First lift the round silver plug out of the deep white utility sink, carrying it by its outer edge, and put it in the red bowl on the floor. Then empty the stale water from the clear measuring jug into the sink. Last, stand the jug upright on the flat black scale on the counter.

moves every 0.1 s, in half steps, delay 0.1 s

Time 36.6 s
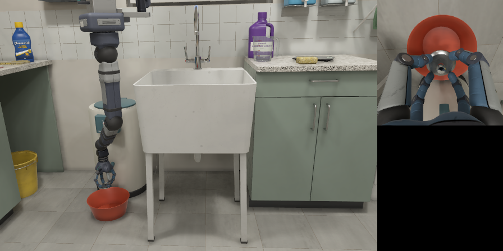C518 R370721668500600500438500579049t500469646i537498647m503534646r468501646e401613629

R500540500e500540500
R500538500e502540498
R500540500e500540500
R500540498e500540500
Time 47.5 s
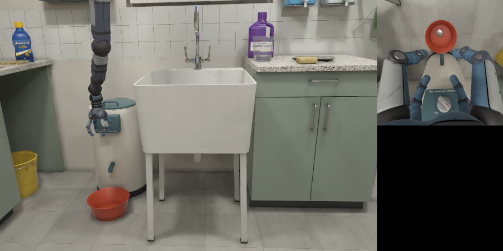C518 R370638668500600500438500579073t500455647i545500647m500545647r455500647e393519639

Re500494500
hold
hold
hold
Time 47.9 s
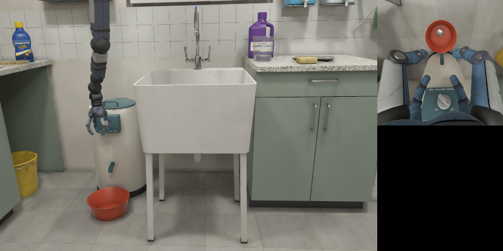C518 R370636668500600500438500579073t500455647i545500647m500545647r455500647e392516641

R498488498t500498500i502500500m500502500r498500500
R495474494500502500500t500494500i506500500m500506500r495500500
R495454486t500491500i509500500m500509500r491500500
R492434483500502502500t500490500i511500500m500511500r489500500
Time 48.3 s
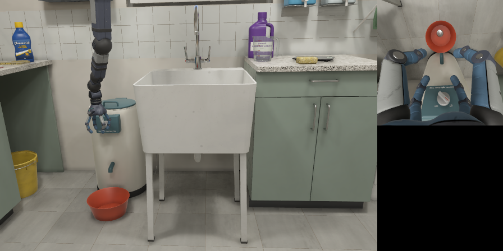C518 R370632667500600500439500579080t500452647i548500647m500548647r452500647e395517636

R492420481502502502500t500489500i511500500m500512500r488500500
R492410483502504502500t500489500i512500500m500512500r488500500
R495398488502504504500t500489500i512500500m500512500r488500500
R500390496505502506500t500489500i512500500m500511500r488500500
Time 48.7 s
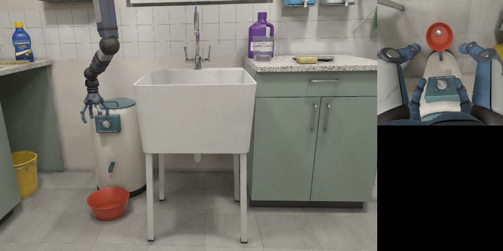C518 R368614663499600502440498580108t500438647i561500647m500562647r438500647e407516623

R507388507507500505500t500489500i512500500m500511500r489500500
R512388519507500505500t500488500i511500500m500511500r489500500
R519392530509500505500t500490500i511500500m500512500r489500500
R526398540510500503500t500492500i511500499m500512499r489500499
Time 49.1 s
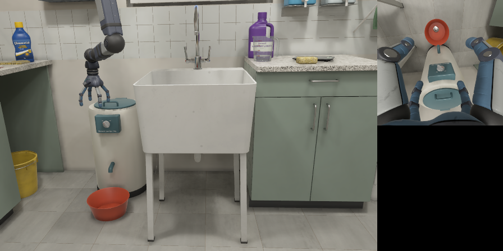C518 R370590666494600506441491580136t500423647i576500647m500576647r424500647e415514612

R539406549512498503500t500493500i508500500r492500500
R549412556514496501500
R564422558516496499500t500497500
R572430560518498494500
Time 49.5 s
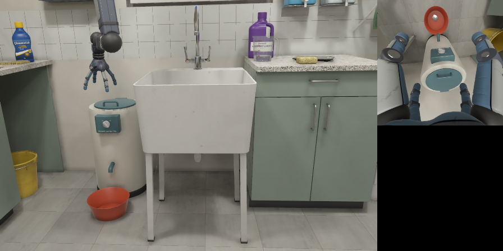C518 R378570676492598516440483578150t500415647i586500647m500586646r414500647e413513606

R583438555517498490500
R591444550517496488500
R600450539515498485500
R605454531512500481500
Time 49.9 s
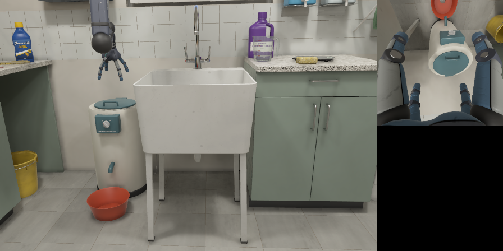C518 R396556687497596527437477574150t500414647i586500647m500586646r414500647e404513605

R608458522510500481500
R610460514510502479500
R611462504508508479500
R612462498506512479500
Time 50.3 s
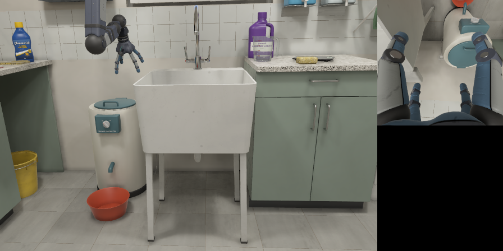C518 R419547691510593534434480573150t500414647i586500647m500586646r414500647e395514609

R612462492504514482500
R611462484503518484500
R610462476501522484500
R608462468501524486500
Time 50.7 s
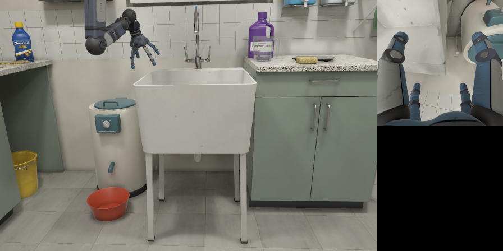C518 R442539688524590535441485579150t500414647i586500647m500586646r414500647e392516618

R605462462501528488500
R605462458501530488500
R602464453503534490500
R600464447503536494500
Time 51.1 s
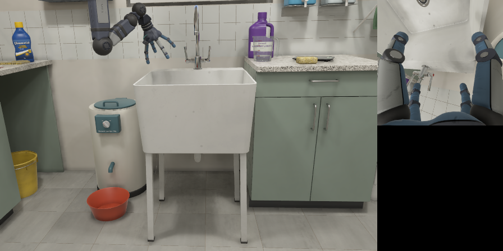C518 R464530680538587530457488589150t500414647i586500647m500586646r414500647e397517628

R597464443506540495500
R595462439508542495500
R590464433508546495500
R590464432510548497500
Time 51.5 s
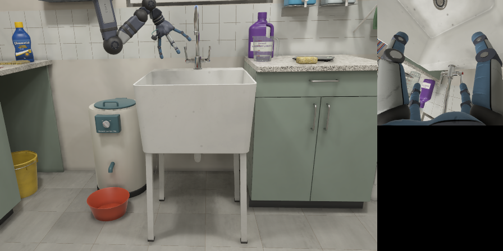C518 R484522667548585523484483597150t500414647i586500647m500586646r414500647e409517634

R588464430514550499500
R584464428516552499500
R578466427518552498500
R572468429518552498500
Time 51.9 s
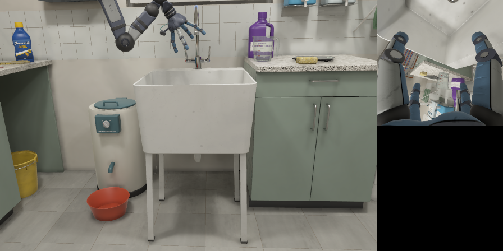C518 R503515652555582512521472594150t500414647i586500647m500586646r414500647e423514635

R564468434520552500500
R560470436522550500500
R557472439524550498500
R555474441524548498500
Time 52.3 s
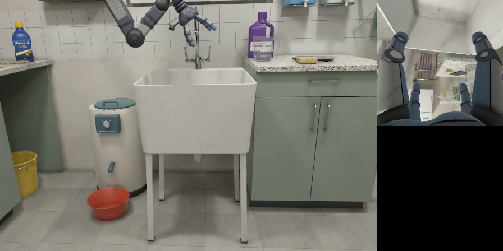C518 R517508637558581504553458574150t500414647i586500647m500586646r414500647e436509633

R553474441524548498500
R549474443524548498500
R536480455520538496500
R525486468514526497500
